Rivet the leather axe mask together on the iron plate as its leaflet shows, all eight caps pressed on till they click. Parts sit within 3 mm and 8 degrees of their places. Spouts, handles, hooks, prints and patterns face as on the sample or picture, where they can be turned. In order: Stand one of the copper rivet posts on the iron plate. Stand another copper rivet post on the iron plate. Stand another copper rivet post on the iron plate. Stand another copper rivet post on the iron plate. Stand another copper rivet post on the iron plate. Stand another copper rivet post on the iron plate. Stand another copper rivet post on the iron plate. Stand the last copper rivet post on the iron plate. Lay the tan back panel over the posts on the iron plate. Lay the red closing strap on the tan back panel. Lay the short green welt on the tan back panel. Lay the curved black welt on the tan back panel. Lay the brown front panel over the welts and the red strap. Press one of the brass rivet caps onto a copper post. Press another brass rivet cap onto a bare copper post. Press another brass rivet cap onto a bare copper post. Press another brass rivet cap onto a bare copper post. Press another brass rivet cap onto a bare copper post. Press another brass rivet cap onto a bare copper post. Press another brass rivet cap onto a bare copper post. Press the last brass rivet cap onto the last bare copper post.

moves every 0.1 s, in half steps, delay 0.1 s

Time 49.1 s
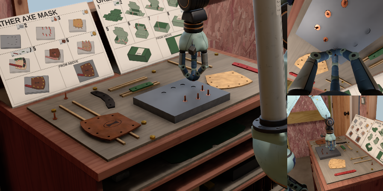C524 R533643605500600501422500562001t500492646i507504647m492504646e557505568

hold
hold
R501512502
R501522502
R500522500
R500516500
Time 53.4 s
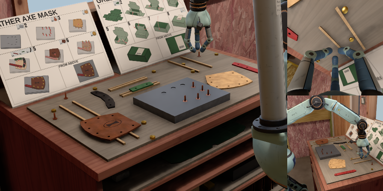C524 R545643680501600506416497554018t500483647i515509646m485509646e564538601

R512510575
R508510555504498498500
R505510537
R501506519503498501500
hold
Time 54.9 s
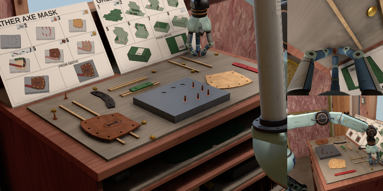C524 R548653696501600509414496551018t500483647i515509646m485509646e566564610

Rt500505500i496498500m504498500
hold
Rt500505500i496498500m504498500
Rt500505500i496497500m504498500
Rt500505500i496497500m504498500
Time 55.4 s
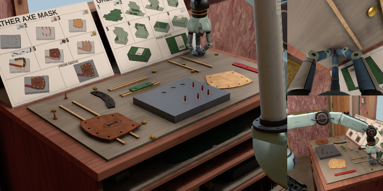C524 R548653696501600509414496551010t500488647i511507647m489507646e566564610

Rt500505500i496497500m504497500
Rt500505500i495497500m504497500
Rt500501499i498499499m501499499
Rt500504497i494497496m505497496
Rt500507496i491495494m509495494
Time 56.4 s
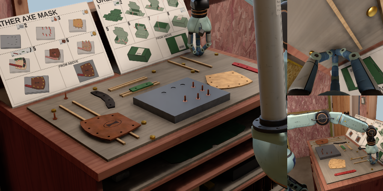C524 R548653696501600509414496551000t500493646i507504646m492505646e566564610

R498492494
R495488483
R491486469498498501500
R487484449497494499500
R483482433497494499500
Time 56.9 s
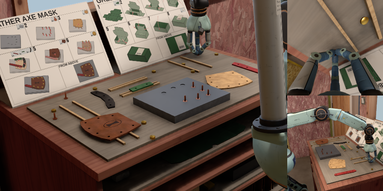C524 R547650691500600509414496550000t500493646i507504646m492505646e565557608

R479480418497492499500
R477482408496492502500
R475484404496492502500
R475486404496492500500
R476488406495492498500
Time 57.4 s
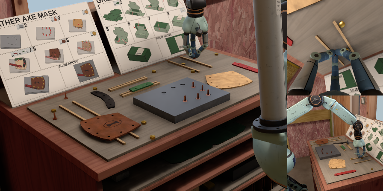C524 R540646668500600507410497544000t500493646i507504646m492505646e562534598

R476490406496492500500
R474490407496492500500
R475490404496492500500
R476492406496492500500
R475492404496490500500
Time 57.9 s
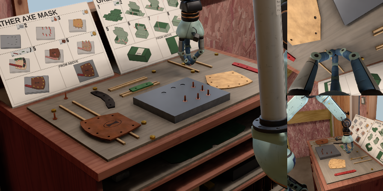C524 R534643642500600504407498537000t500493646i507504646m492505646e558519585

R473494405496490500500
R474496407496492500500
R477498414496494500500
R481500428496494500500
R487502447
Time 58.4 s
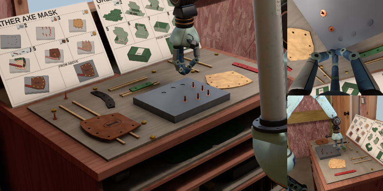C524 R527642617500600502405499530000t500493646i507504646m492505646e555510573

R492506464497496499500
R495504483
hold
R500500500
hold
R500502500
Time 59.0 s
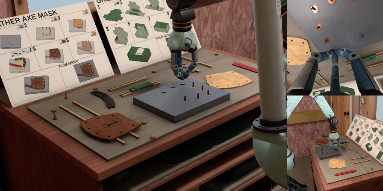C524 R525643610500600500404500527000t500493646i507504646m492505646e554509570

R501512502
R501520502
R500520500
R500516500
R500512500
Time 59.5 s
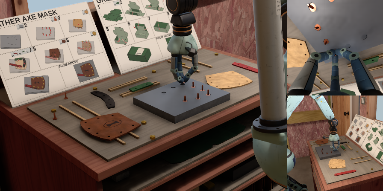C524 R525646610500600500404500527000t500493646i507504646m492505646e552510572

R500508500
R500506500
R500504500m508497496
hold
hold
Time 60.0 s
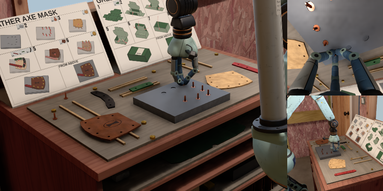C524 R525648610500600500404500527000t500493646i508504646m492505646e552512573

Rt500504498i494497496m506498497
Rt500501499i498499499m502499499
Rt500499500i501501500m499500500
Rt500497500i503502500m497501500
Rt500495500i504502500m496503500
Rt500491500i507504500m492504500
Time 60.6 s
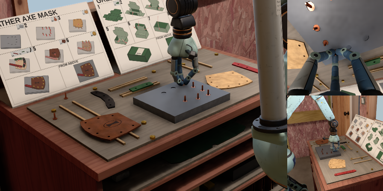C524 R525648610500600500404500527004t500491646i509505647m491505646e552512573

Rt500493500i505503500m495503500
Ri503502500
hold
hold
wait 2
R500490500
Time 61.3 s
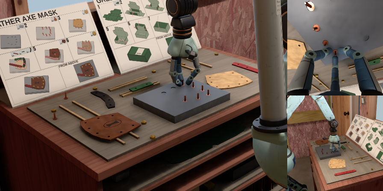C524 R525648610500600500404500527018t500483646i515508646m485509646e552512573

R497478499
R484470492
R463468485
R440476475
R422482468
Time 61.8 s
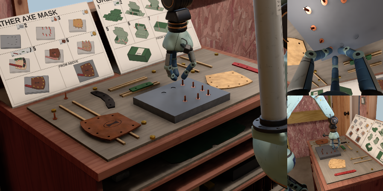C524 R520642608500600500404500528018t500483646i515508646m485509646e552509569

R411488463
R405494459
R402498458
R402500458
R402502458499500503500
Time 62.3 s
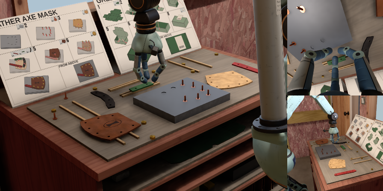C524 R495639598501600501404501528018t500483646i515508646m485509646e542511563

R403502460
R403504460
R402506458
R402506458
R403506460
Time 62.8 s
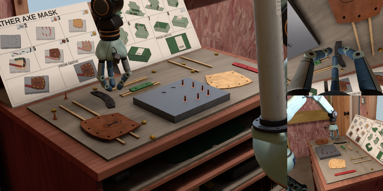C524 R468640586501600500404500528018t500483646i515508646m485509646e529520559

R403508460
R405510459
R402510458
R405512459
R416514464
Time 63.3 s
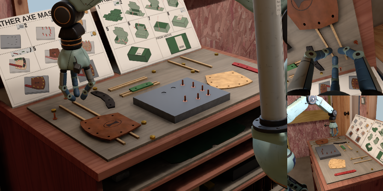C524 R442643575501600500404501528018t500483646i515508646m485509646e515535553

R429512471
R448512480
R467512488
R484508494
R495502498
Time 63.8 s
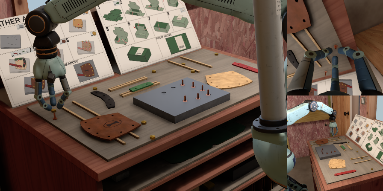C524 R427646569500600500404500528018t500483646i515508646m485509646e505552548

hold
hold
R501514502
R501526502
R500528500
R500524500
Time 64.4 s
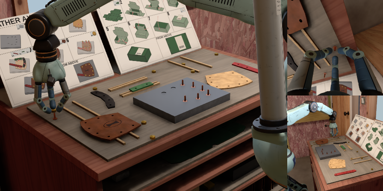C524 R427649569500600500404500528018t500483646i515508646m485509646e505555548

R500518500
R500512500
R500506500
hold
Rt500504500i496498500m503498500
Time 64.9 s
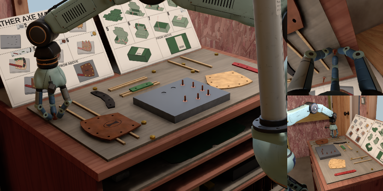C524 R427653569500600500404500528018t500483646i515508646m485509646e504557548

hold
Rt500504500i496498500m503498500
Rt500504500i496498500m504498500
Rt500504500i496498500m504498500
Rt500504500i496497500m504498500
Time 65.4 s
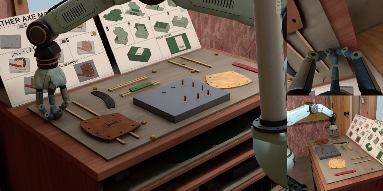C524 R427653569500600500404500528010t500488646i511506647m488507646e504557548

Rt500504500i495497500m504498500
Rt500505500i495497500m504498500
Rt500501499i498499498m501499499
Rt500504497i494496495m505497496
Rt500506495i491495493m508495494
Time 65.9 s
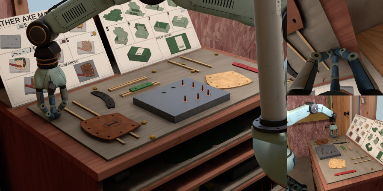C524 R427653569500600500404500527002t500491647i507504648m491505647e504557548

Rt500506497i492495495
Rm507496496
hold
Rt500504498i495498498m505498498
hold
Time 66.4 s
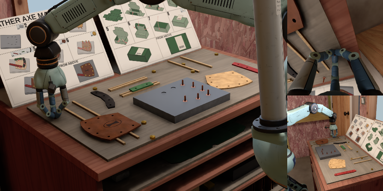C524 R427653569500600500404500528001t500492646i507503646m492504646e504557548

R503496501
R508492503i494497497m505497497
R518488508
R529486512
R546484518
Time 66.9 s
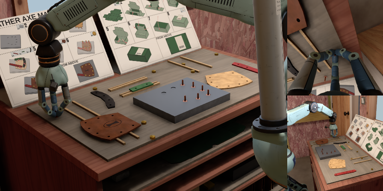C524 R429652570500600500404500527001t500492646i507504647m492505646e505554549

R565484525
R578484532
R586484534
R587484533
R588486535i493496496m506496497
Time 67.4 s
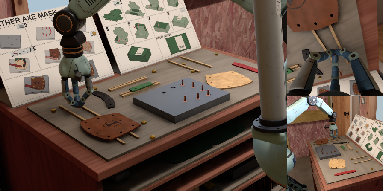C524 R447648577499600500404499527001t500492646i507504647m492505646e515536554

R588488535i494496496m505497497
R588490535i495497497
R586490536
R586490536
R586492536m505497498
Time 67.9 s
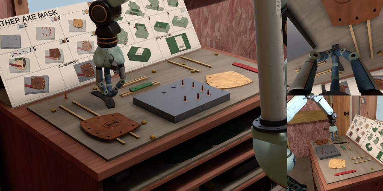C524 R471644587499600500404499528001t500492646i507504646m492505646e527522559

R588492535
R588492535
R588494535
R588494535
R588496535
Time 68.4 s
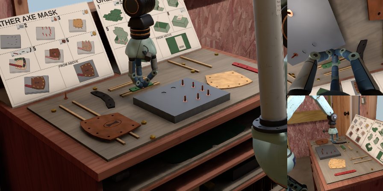C524 R495642596499600500404499527001t500492646i507504646m492505646e540513563

R580498532
R568500528
R552504520
R534506514
R516504508
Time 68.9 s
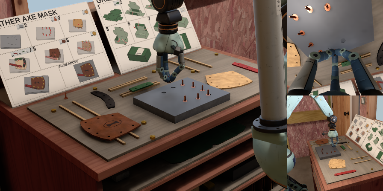C524 R515642604499600500404500527001t500492646i507504646m492505646e549509567

hold
hold
hold
R500512500
R502522499
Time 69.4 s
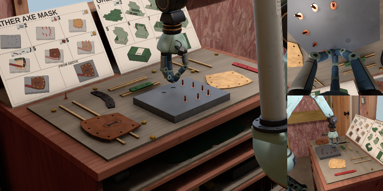C524 R517643605500600500404500527001t500492646i507504646m492505646e550509567

R500522500
R500516500
R500510500
R500508500
R500506500
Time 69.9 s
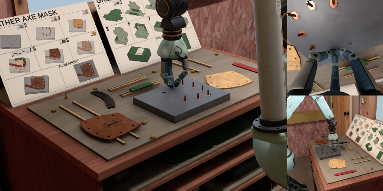C524 R517647605500600500404500527001t500492646i507504646m492505646e548512570

R500504500
hold
hold
Rt500503499i497498498m504498498
Rt500501499i499499499m501499499
Rt500499500i501501500m499501500
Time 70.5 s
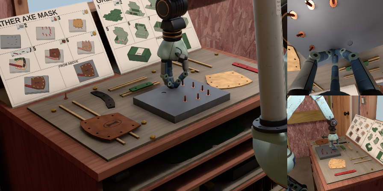C524 R517648605500600500404500527001t500492646i507504646m492505646e548512570

R500500500t500497500i503502500m497502500
Rt500495500i504503500m495503500
Rt500493500i507504500m494503500
Rm496502500
Ri504502500
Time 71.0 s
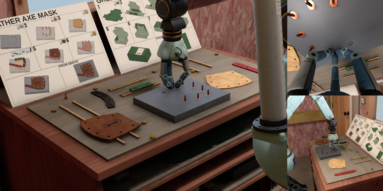C524 R517648605500600500404500527011t500486646i511506646m487507646e548512570

hold
hold
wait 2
R500490500
R497478499
R483470501
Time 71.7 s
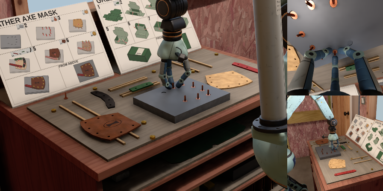C524 R517647605500600500404500527018t500483646i515508646m485508646e548512570

R463466500
R437472500501500502500
R418484501
R408492502499500503500
R406494502500500504500
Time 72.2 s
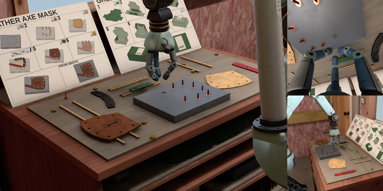C524 R504640605499600500404499527018t500483646i515508646m485508646e545511566

R408498502
R408502502502500504500
R405504501
R405504501500500504500
R408504502500500504500
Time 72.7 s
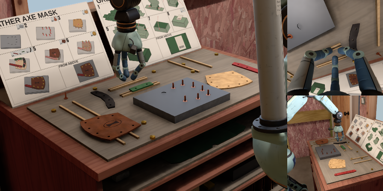C524 R479640605497600501404497528018t500483646i515508646m485508646e534521566

R408506502500500504500
R408508502502500504500
R408510502502500504500
R408512502500500504500
R409512501500500506500
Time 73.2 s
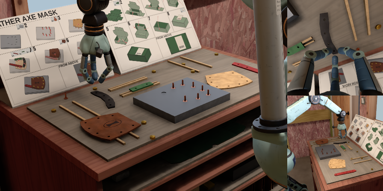C524 R453641606495600501404495528018t500483646i515508646m485508646e521536567

R414512501
R425512503
R444514501
R464512502502500504500
R481508501
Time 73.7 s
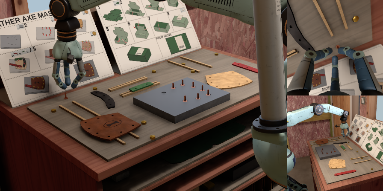C524 R432645606493600501404493528018t500483646i515508646m485508646e511561566

hold
hold
hold
R501512502
R501526502
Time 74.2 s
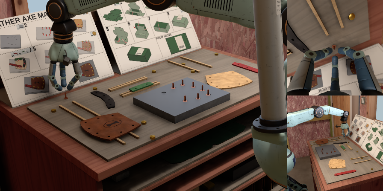C524 R430646606491600501404491528018t500483646i515508646m485508646e510565565

R500530500
R498522501
R500516500
R500514500
hold
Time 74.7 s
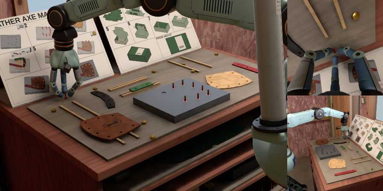C524 R430652606491600501404491527018t500483646i515508646m485508646e509569566

R500502500
Rt500504500i496498500m504498500
hold
Rt500504500i496498500
Rt500504500i496498500m504498500
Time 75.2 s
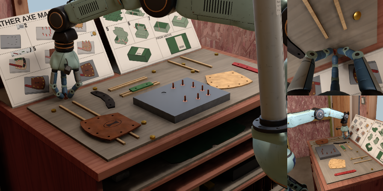C524 R430653606491600501404491527013t500486646i513507647m488507646e509569566

Rt500504500i496498500m504498500
Rt500504500i496498500m504498500
Rt500504500i496497500m504498500
Rt500505500i498498500m504497500
Rt500502498i496498497m504498497
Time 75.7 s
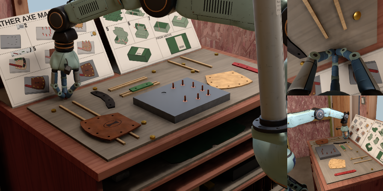C524 R430653606491600501404491527003t500491647i508505647m492505647e509569566

Rt500505496i492495494m508495494
Rt500505496i491495494
hold
Rm507497496
hold
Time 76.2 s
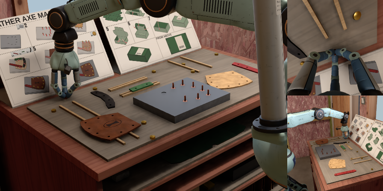C524 R430653606491600501404491527001t500491646i507504646m493504646e509569566

hold
R502496499
R506492500
R519488499
R531486496499500498500
R550482494
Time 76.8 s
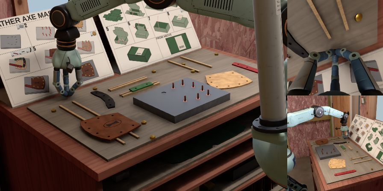C524 R432651606491600501404491527001t500491646i507504646m493504646e510564566

R570480491499500498500
R586478488500500496500
R596482486
R599486487498500496500
R600486486498500494500
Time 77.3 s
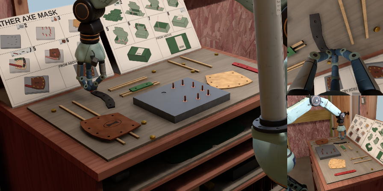C524 R454646603493600502404493527001t500491646i507504646m493504646e520538566

R600486486
R602488486500500496500
R602490486500500494500
R600492486t500506497i493496496m506496496
R600492486498500494500
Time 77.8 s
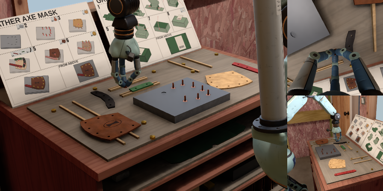C524 R482643599496600501404496527001t500491646i507504646m493504646e533520565

R599494487
R589496489498500496500
R576500490500500496500
R556504494
R535506496498500496500
